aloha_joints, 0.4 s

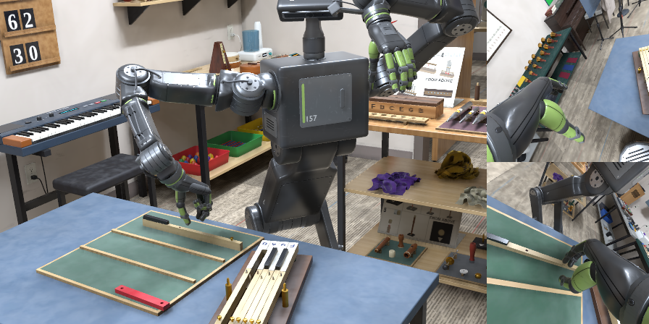R joints 47 107 -75 112 128 -76 -122, 196 -433 894, 3 1 -100, -40 92 0, 25, tips 15 26 124, 23 67 125, 6 67 125, -10 40 66, -22 39 60. L joints 129 17 -84 95 92 -97 78, 427 -4 1251, 0 0 -100, -100 0 0, 96, tips 15 12 123, 21 -106 124, 4 -106 125, -13 -107 122, -28 -104 102. Torso joints 417. Base. Camera 1712 -742 1556, -91 27 -32, 30 95 -5
[2.249, 0.301, -1.459, 1.660, 1.614, -1.689, 1.364, 1.00, 0.015, 0.012, 0.123, 0.021, -0.106, 0.124, 0.004, -0.106, 0.125, -0.013, -0.107, 0.122, -0.028, -0.104, 0.102, 0.826, 1.875, -1.308, 1.952, 2.238, -1.328, -2.131, 0.26, 0.015, 0.026, 0.124, 0.023, 0.067, 0.125, 0.006, 0.067, 0.125, -0.010, 0.040, 0.066, -0.022, 0.039, 0.060, 0.417, 0.000, 0.000, 0.000]

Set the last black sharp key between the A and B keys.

[2.249, 0.301, -1.459, 1.660, 1.614, -1.689, 1.364, 1.00, 0.015, 0.012, 0.123, 0.021, -0.106, 0.124, 0.004, -0.106, 0.125, -0.013, -0.107, 0.122, -0.028, -0.104, 0.102, 0.784, 1.986, -1.416, 2.026, 2.158, -1.335, -2.369, 0.26, 0.015, 0.026, 0.124, 0.023, 0.067, 0.125, 0.006, 0.067, 0.125, -0.010, 0.040, 0.066, -0.022, 0.039, 0.060, 0.417, 0.000, 0.000, 0.000]
